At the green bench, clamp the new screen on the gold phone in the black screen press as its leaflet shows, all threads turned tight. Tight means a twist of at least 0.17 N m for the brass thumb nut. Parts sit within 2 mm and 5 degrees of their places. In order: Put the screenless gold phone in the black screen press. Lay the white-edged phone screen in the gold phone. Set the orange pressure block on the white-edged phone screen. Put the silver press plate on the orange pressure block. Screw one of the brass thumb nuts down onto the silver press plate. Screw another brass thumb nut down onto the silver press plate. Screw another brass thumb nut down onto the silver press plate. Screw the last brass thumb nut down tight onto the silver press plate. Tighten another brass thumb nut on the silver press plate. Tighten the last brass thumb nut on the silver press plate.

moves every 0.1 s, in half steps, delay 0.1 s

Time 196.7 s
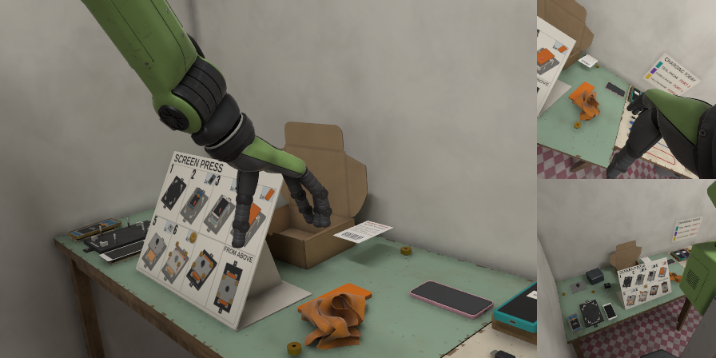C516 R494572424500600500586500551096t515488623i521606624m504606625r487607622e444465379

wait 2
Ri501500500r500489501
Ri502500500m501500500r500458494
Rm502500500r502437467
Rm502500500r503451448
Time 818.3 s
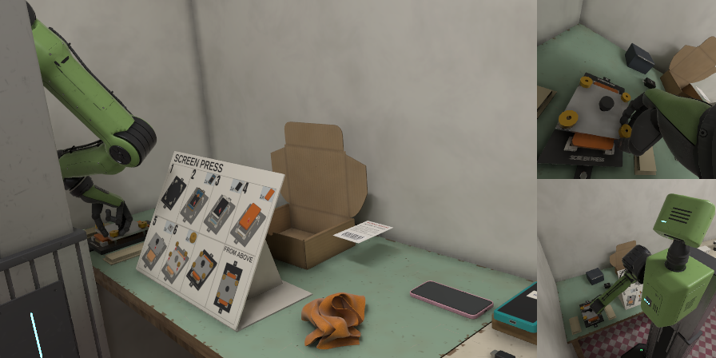C516 R381627600497600498595503531026t514527624i525566625m505568626r490542558e416560550

R499482498502500499500i499502500r500499505
R500468500503498497500r500499505
R510460509503484497500t501499500r500499504
R523460518505466496500i500501500
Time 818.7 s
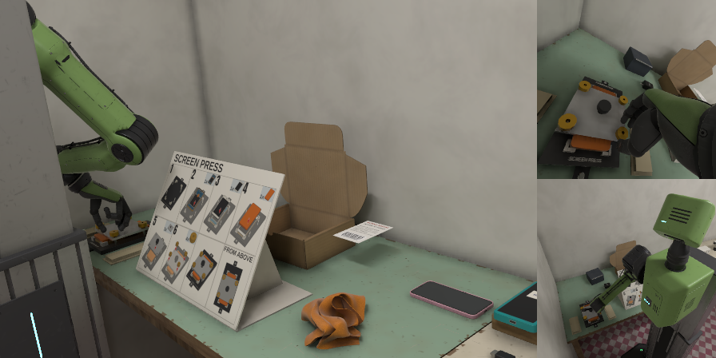C516 R382622600499600499594501535030t514525624i524568625m506569626r490540564e419557552

R536474526503450497500r500500502
R543490529502442499500r500500501
R544500531500438500500
R544502531498438501500m501500499
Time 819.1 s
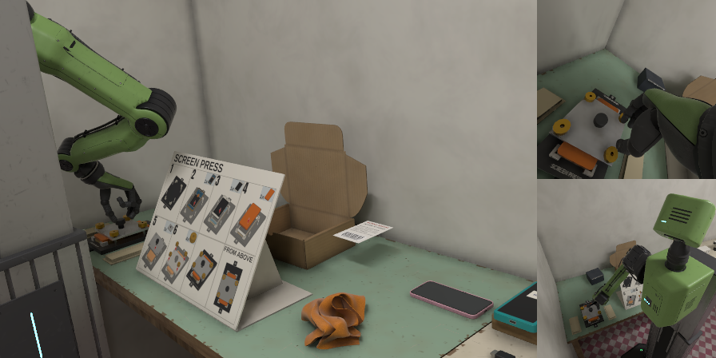C516 R389619605500600501577499564030t515524624i524569625m506569626r490540566e429546556

R543506533496438500500
R541512532492442501500
R525520522492462501500
R510528507495484502500
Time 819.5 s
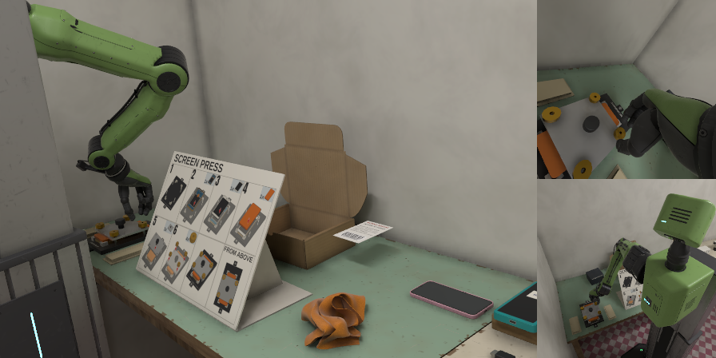C516 R398621612501600496542503591030t515524624i524569625m507569625r490540566e439523571

R500528500496498502500
R500524500498500501500
R501518502
R499514503t500503500i500497500m500497500
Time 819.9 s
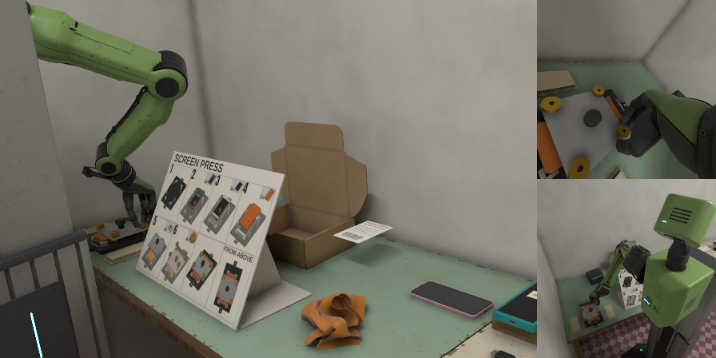C516 R398626612500600494541505591030t515524624i524569625m507569625r490540566e438527567

Ri500496500m500496500
R499502498500500500500t500503500i500496500
Rt500503500i500496500m500496500
Ri500496500m500501500
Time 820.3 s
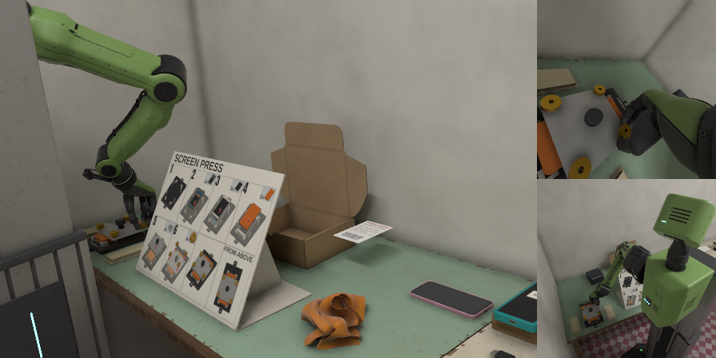C516 R398627612500600494541506591024t515527624i524566625m507566625r490540566e438529565

Rt500503500i499499500m500501500
Ri499498499m500498499
Rt501513496i498493498m499492497r500500498
Rt502518494i499490497m499489496r500500497
Rr500500497
Ri499491497m500491497r500500497
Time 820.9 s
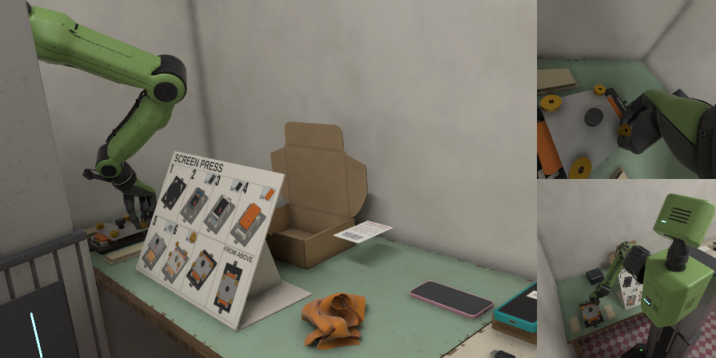C516 R398627612500600494541506591018t515531623i524563625m506564624r490540564e438529565

Rr500500497
Rt501515496i498492498r500500497
Rt501514496m500492498r500501497
Rr500501497
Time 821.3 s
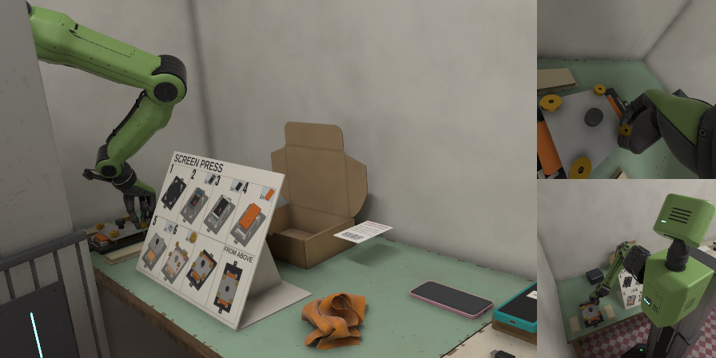C516 R398627612500600494541506591018t515531624i524563625m506564624r490540560e438529565

Rt501511497i499494498m500494498
Rt500504499i500498499m500498499r500499501
Rt500499500i500501500m500501500r500499502
Rt500498500i500502500m500502500
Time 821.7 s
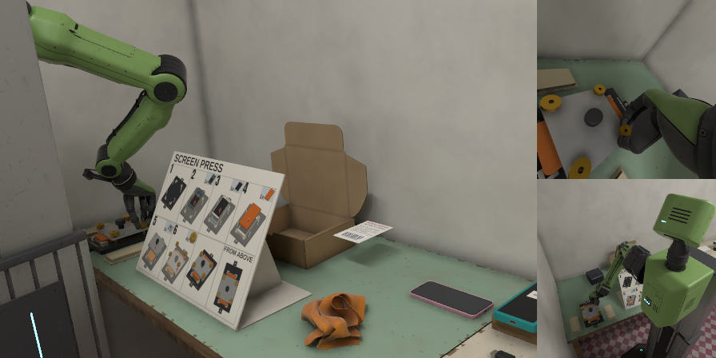C516 R398627612500600494541506591019t515530624i524564625m506565625r490540558e438529565

Rt500497500i500502500m500503500
Rt500498500i500502500
R500500500
Rm500499500
hold
R498500501
Rt500503500i500498500m500496500r500500507
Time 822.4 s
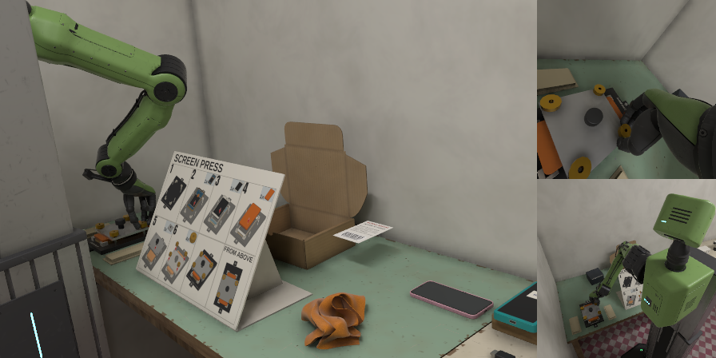C516 R398627612500600494541506591024t515528624i524566625m506567625r490540559e438529565

Ri500497500m500495500
Rt500503500i500496500m499500500
Rt500498500i500496500
Rt500503499i499499500m500497499
Rt501514496i498495498m500491497r500500497
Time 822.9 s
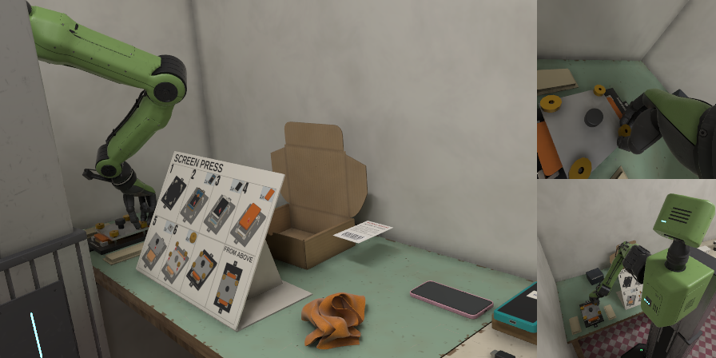C516 R398627612500600494541506591021t515529624i524563625m506566625r490540566e438529565

Rt502522493i498491497m500487496
Rt502519494m500489496r500500497
Rr500500497
Rt501518494r500500497
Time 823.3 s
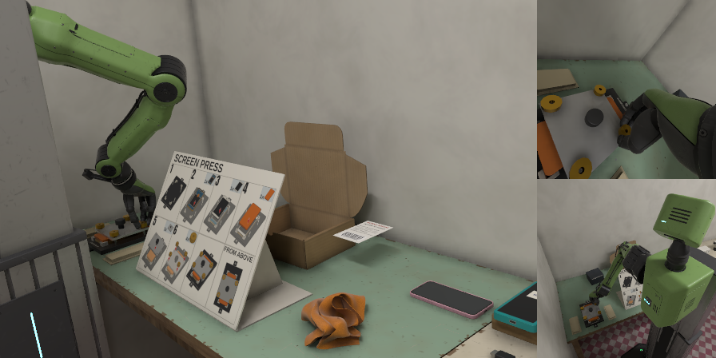C516 R398627612500600494541506591017t516532624i524562625m506564625r490540563e438530565

R500500500500502500500r500500497
R499500498503514501500r500501497
R499500498506528499500
R499500498506536499500t501518494r500501497
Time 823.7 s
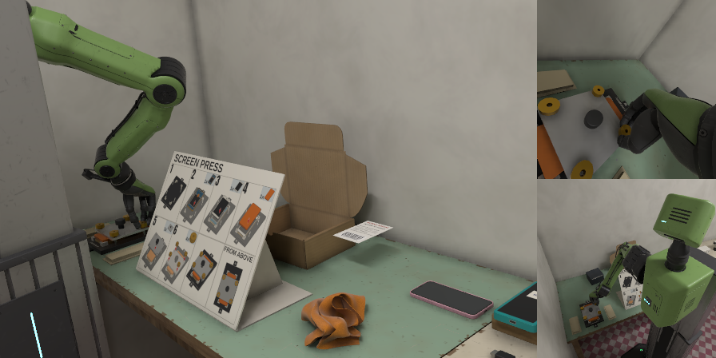C516 R398627612499600495547505588017t515531624i524562625m507564625r490541559e437530565

R499500498507536497500
R499500498507536497500t503521493m499487495r500501498
R501500497507536497500t505523491i498491497m499485493
R501500497507536497500t506526490i498490496m499483492r500501499
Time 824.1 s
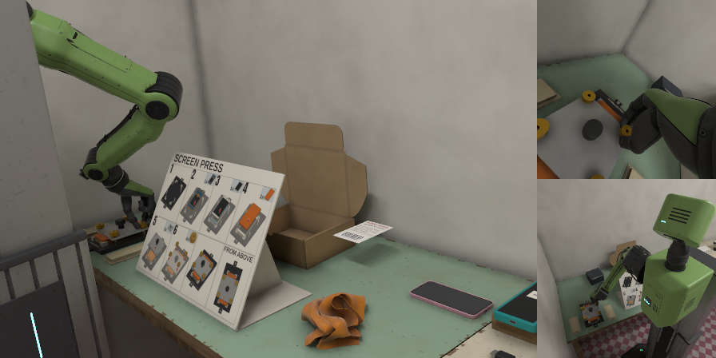C516 R397627612500600500567500574017t512532623i524561625m507565626r490542556e434538561

R499500498505534498500t507525490
R499500498504522498500
Rt509525490
hold
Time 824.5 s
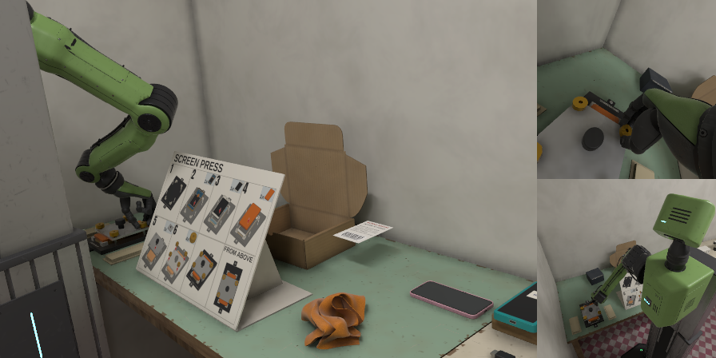C516 R397627612502600504580496560016t511533623i524561624m507565625r490543555e430544559

hold
Rt505513496i499495498m499491496
Rt499500500i500499500m500499500
Rt500498500i500501500m500501500
Rt500497500i500503500m500502500
Rt501497500m500503500
hold
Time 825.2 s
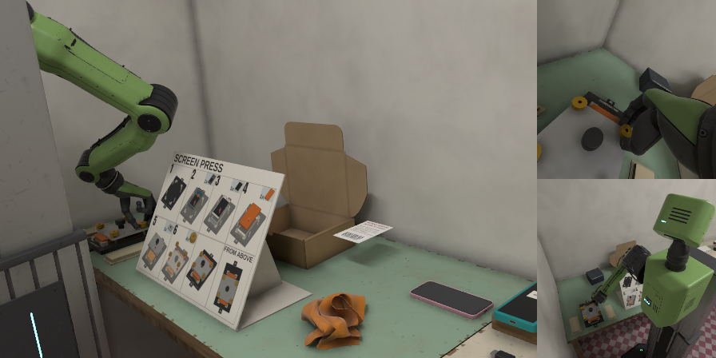C516 R397627612502600504580496560022t510530623i524564625m507568626r490543555e430544559

Ri500501500m500500499
Rm500499500
Rt500499500m500499500r500500501
Rt502498500r500498505
Rt503498501i499501501m499500500r500499505
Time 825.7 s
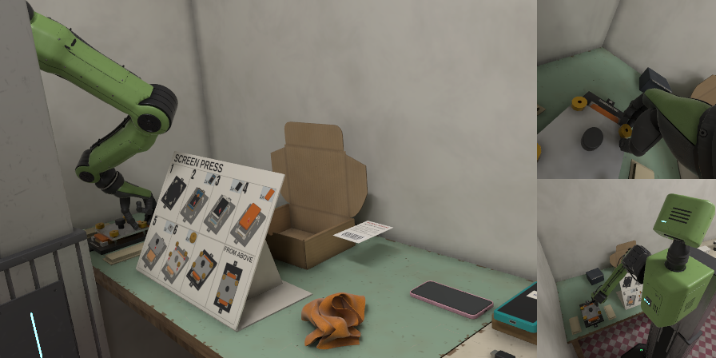C516 R397627612502600504580496560024t511528623i524566625m507568626r490543556e430544559

Rt503498501i499502501r500499505
Rt502499501r500499505
Rt502499501r500499504
hold
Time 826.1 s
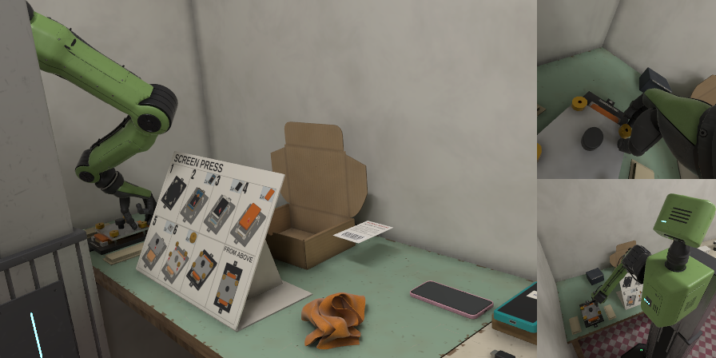C516 R397627612502600504580496560027t513527624i523567626m506568626r490541562e430544559

R501500502496484502500t502498501r500500501
R503500501493456503500
R503500501491450504500t501505500i500495500m500494500r500500501
R503500501495470502500r500500501
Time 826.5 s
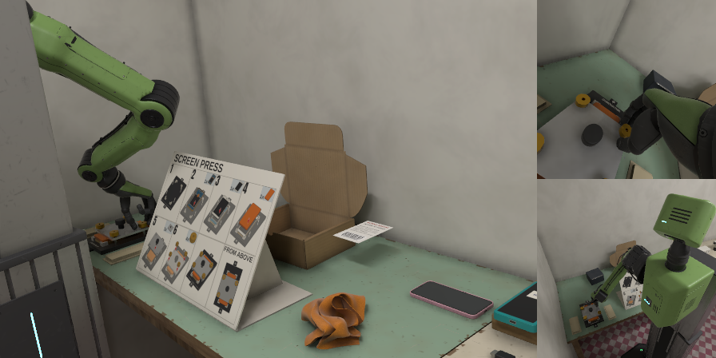C516 R397627612500600501571499570027t515526625i523568626m506568626r490540565e433540560

Rt500506500i500494500m500494500
Rt500501499i500498499m500498499
Rt501512496i499494498m500494497r500500499
Rt502523492i498489496m500489495r500500497
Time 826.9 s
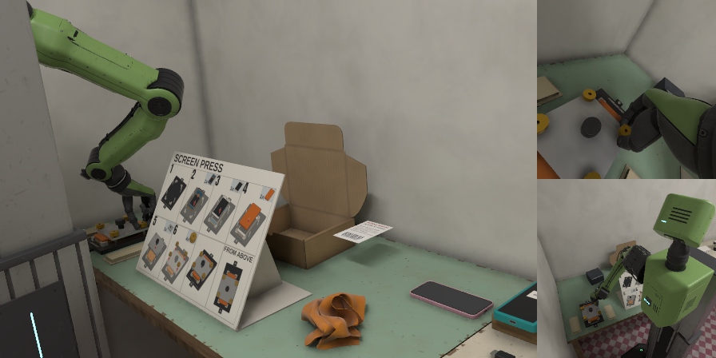C516 R398627612500600499562501579020t515530625i524564626m506565626r490540566e435536561

Rt503530488i498485495m499485493
Rt503529488r500500497
Rr500500497
Rt502521493i498490497m500489496
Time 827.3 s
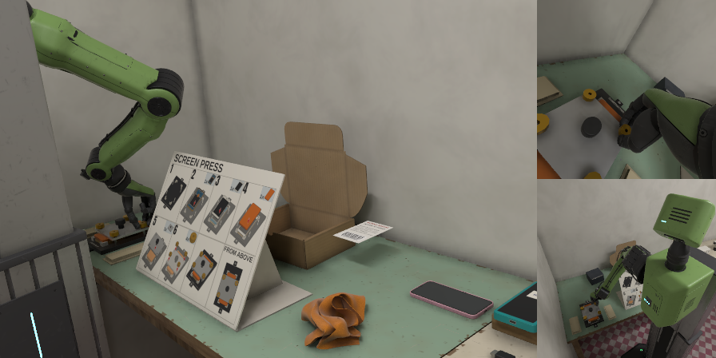C516 R398627612499600499562501579016t515532624i524562625m505563625r490540563e435536561

R499498498502508499500t502520493m500490496r500500497
R497498499504522498500
R497500499505532498500r500501497
R497500499507536497500
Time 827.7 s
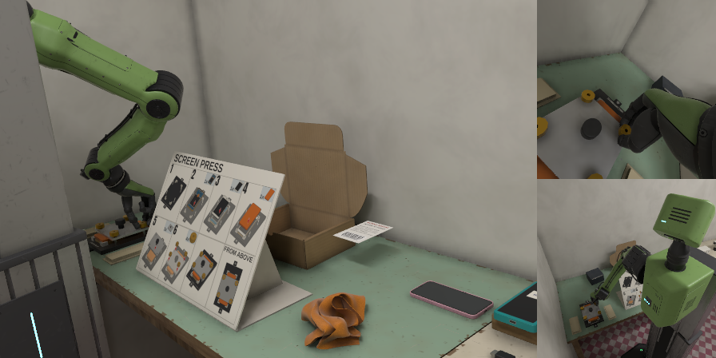C516 R398627612500600500567500574016t514532624i523562625m505564625r490540559e434538561

R499498498507536495500t505521492m500488495r500501498
R499498498507536495500t506524491i498488496m500486494r500501499
R499500498507536495500t507526489i498486495m500484493r500501499
R497500499507536495500t507528489r500501499
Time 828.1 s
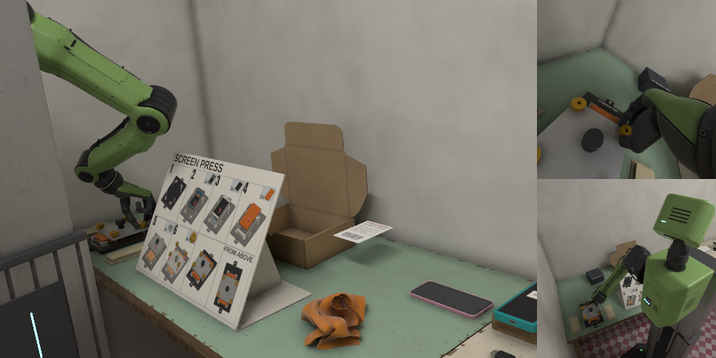C516 R397627612503600504583495555016t512532624i524562625m506564626r490542556e429546559

R497500499505528496500t508527489
R500500500503514497500i497485494m499482492
hold
hold
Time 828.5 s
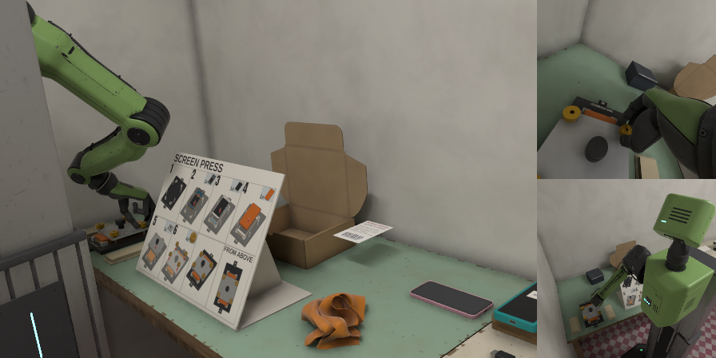C516 R397627612507600507592491539015t511534623i525562626m506566626r490543556e424551558

Rt505513496i498492497m501490496
Rt499500500i500499500m501500500
Rt500498500i500501500m500502500
Rt500497500i500502500m500502500
Rt500496500i500503500m500503500
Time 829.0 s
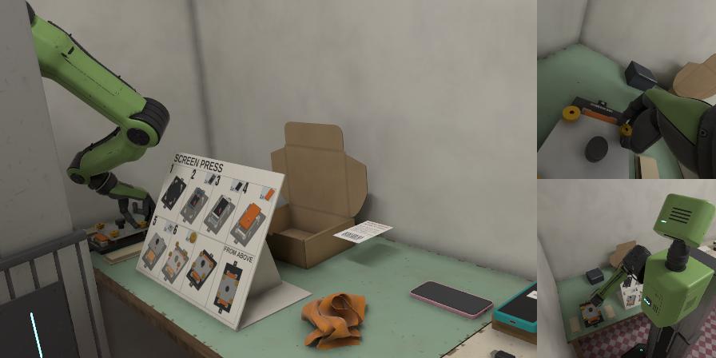C516 R397627612507600507592491538019t511533623i525565626m506568627r490543555e424551558

R503500501500500500500i500503500m500503500
Rt500496501m500501500
Rt500496501
R500500500t500496501
Rt500495501
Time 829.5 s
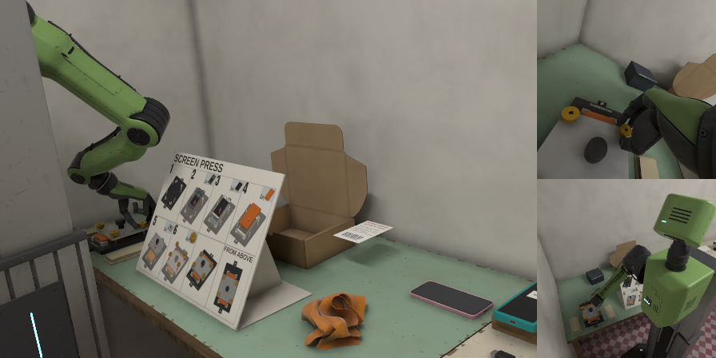C516 R397627612507600507592491538024t512530623i525568626m506570626r490543555e424551558

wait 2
R500492500502500499500t501486500i499507499m500506499r500498504
R500484500t503484501m500505499r500499505
R500470500503498497500t503490501i499505500r500500507
R500458500504498494500t502500501r500499506
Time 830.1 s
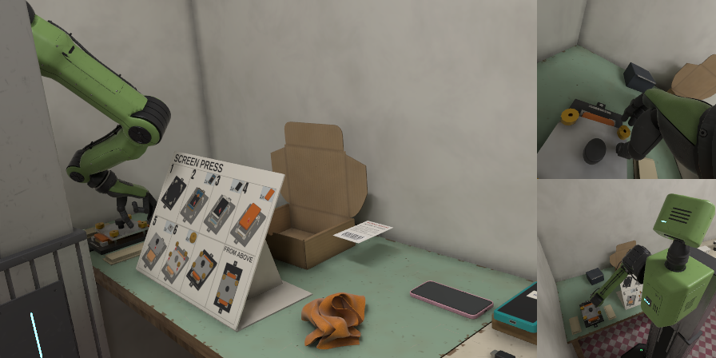C516 R397625612507599508592490538043t514517624i524574625m506575626r490541560e425550558

R501440502508494492500r500499505
R501426502509490490500
R500418500509486490500
R499420498509486490500
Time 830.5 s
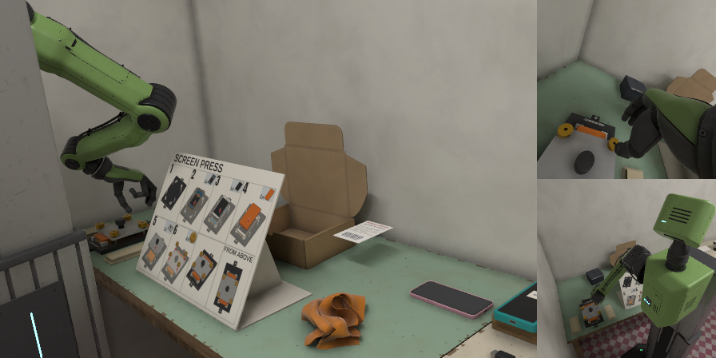C516 R398612612513598513589483542041t515519625i524574626m506575625r490541566e429544562

R497436497507488490500
R497456497504492494500
R498478496
R499492498
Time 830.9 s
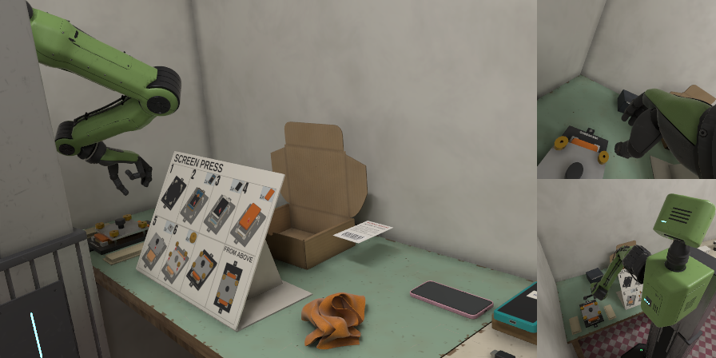C516 R397600612517597519584476548041t515519625i524574626m506575625r490541566e433535568

R500500500500498500500
hold
R500500500500500500500
hold
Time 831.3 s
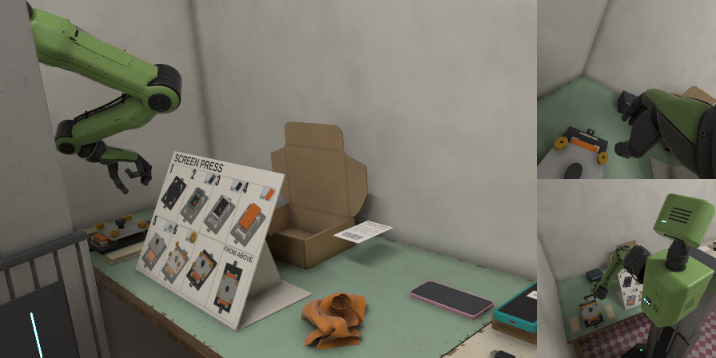C516 R397600612516597519584476549041t515519625i524574626m506575625r490541566e433534569

hold
hold
hold
hold
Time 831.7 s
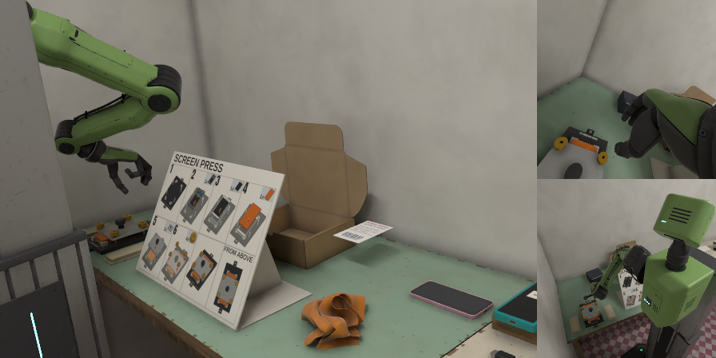C516 R397600612517597519584476548041t515519625i524574626m506575625r490541566e433535569

hold
hold
hold
hold
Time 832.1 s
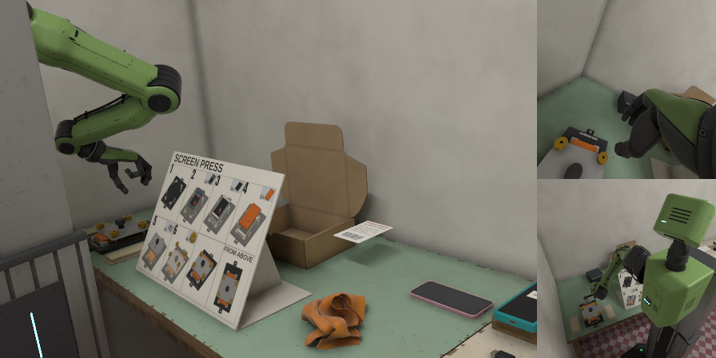C516 R397600612517597519584476548041t515519625i524574626m506575625r490541566e433535569

done
